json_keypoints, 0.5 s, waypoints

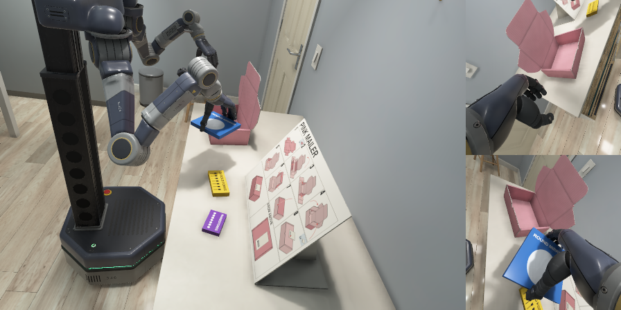R 412 -248 173, 0 0 -100, 71 71 0, 96, tips 15 -23 118, 21 113 120, 4 113 121, -12 112 119, -28 104 103. L 419 267 182, 0 0 -100, -71 71 0, 44, tips 15 -17 125, 21 -76 126, 4 -76 125, -13 -77 121, -27 -79 110. Base. Camera 249 -1126 660, 22 80 -56, 97 -17 15
{"right": {"points": [412.1, -247.7, 292.7, 370.9, -288.9, 172.8, 452.9, -206.8, 172.6], "thumb": [15.2, -22.7, 117.9], "index": [21.4, 112.7, 120.1], "middle": [4.0, 112.7, 121.4], "ring": [-12.5, 111.6, 119.4], "little": [-27.7, 103.7, 102.6]}, "left": {"points": [418.6, 267.5, 301.7, 396.0, 289.8, 181.7, 441.1, 244.7, 181.8], "thumb": [14.9, -17.1, 124.6], "index": [20.8, -76.0, 125.6], "middle": [4.3, -75.8, 125.4], "ring": [-12.8, -76.7, 121.3], "little": [-27.3, -78.8, 109.5]}, "base": [0.0, 0.0, 0.000]}

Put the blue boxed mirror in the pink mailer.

{"right": {"points": [422.4, -208.6, 284.5, 387.2, -254.7, 164.5, 457.0, -162.0, 164.5], "thumb": [12.2, -11.7, 121.2], "index": [21.3, 96.4, 124.9], "middle": [4.6, 108.6, 122.2], "ring": [-12.4, 103.1, 122.1], "little": [-28.1, 105.0, 101.4]}, "left": {"points": [418.3, 263.6, 302.8, 395.6, 286.5, 182.9, 440.9, 241.1, 182.8], "thumb": [15.1, -16.8, 124.3], "index": [20.1, -75.7, 125.3], "middle": [4.3, -76.0, 125.4], "ring": [-12.7, -76.4, 121.4], "little": [-27.3, -78.9, 109.5]}, "base": [0.3, 4.8, 0.000]}
